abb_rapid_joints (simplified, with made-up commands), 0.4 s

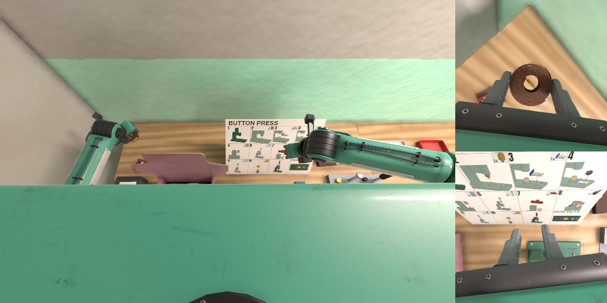R joints 39 61 -79 129 29 -70 66, 425 -245 1050, 36 5 -93, 16 -99 1, 32. L joints 2 33 -8 92 22 -64 49, 566 445 944, 45 11 -88, 57 -79 20, 62. Torso joints 927. Base. Camera 116 -1 1696, 43 0 -90, 0 -100 0
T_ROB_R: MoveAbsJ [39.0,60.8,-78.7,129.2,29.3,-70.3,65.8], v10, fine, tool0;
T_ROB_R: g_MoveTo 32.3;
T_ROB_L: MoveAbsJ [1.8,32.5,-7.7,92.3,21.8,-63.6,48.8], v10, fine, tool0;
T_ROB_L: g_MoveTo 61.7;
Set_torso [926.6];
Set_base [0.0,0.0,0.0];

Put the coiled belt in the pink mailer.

T_ROB_R: MoveAbsJ [39.0,60.7,-78.7,129.2,29.3,-70.2,65.8], v10, fine, tool0;
T_ROB_L: MoveAbsJ [-14.7,33.5,4.1,111.7,22.7,-64.4,58.1], v300, fine, tool0;
T_ROB_L: g_MoveTo 56.0;
Set_base [0.2,0.0,0.0];
